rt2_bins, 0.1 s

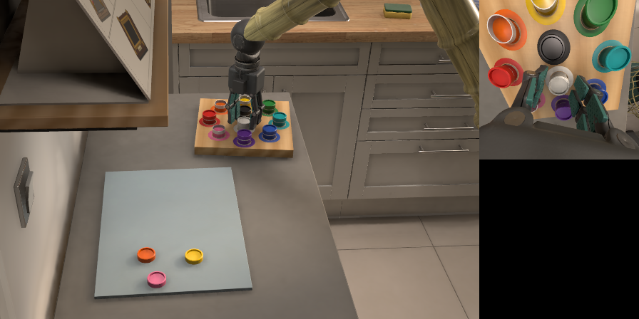R 548 -725 921, 0 -1 -100, -70 71 0, 50. Camera 1083 715 1833, -28 -78 -56, -95 32 3

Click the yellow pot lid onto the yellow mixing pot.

0 129 128 131 128 128 128 140
